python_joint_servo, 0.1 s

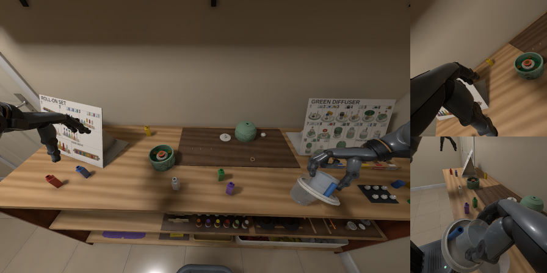R joints -12 72 24 107 125 -94 -23, 379 -374 201, -44 36 -82, 64 77 0, 54, tips 17 10 124, 27 81 125, 6 81 125, -14 43 57. L joints -6 57 37 135 67 -99 20, 427 428 292, -1 1 -100, -100 0 1, 96, tips 17 13 122, 29 -106 123, 6 -107 125, -18 -107 121. Torso joints 703. Base. Head 2 43. Camera 133 2 603, 73 2 -68, 3 -100 0
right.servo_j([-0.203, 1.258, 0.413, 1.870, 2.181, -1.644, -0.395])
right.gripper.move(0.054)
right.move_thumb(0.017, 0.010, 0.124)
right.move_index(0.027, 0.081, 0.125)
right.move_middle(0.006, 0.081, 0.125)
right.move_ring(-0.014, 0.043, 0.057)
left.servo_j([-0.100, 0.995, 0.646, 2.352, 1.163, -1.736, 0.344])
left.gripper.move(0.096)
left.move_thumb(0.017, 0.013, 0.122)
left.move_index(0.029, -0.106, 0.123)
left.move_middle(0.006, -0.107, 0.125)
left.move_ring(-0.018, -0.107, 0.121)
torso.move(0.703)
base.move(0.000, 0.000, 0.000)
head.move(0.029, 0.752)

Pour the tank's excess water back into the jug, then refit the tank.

right.servo_j([-0.203, 1.259, 0.413, 1.870, 2.182, -1.644, -0.394])
right.gripper.move(0.039)
right.move_thumb(0.019, 0.035, 0.120)
right.move_index(0.026, 0.069, 0.123)
right.move_middle(0.005, 0.068, 0.122)
right.move_ring(-0.013, 0.042, 0.057)
